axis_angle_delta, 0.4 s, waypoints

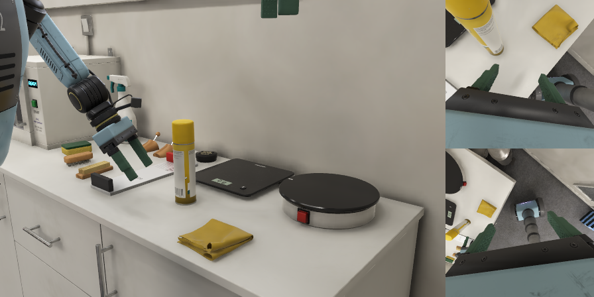R 420 37 459, 0 0 -100, 0 -100 0, 110. L 178 482 118, 53 -11 -84, -26 -97 -3, 84. Camera 325 -475 432, 5 96 -27, 100 -6 -1

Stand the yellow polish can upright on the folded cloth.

right position: 0.0 0.0 0.0; rotation: -0.29 -0.96 0.03 0.1
left position: -1.5 4.9 1.5; rotation: -0.16 -0.89 0.42 15.4; gripper: 9.6
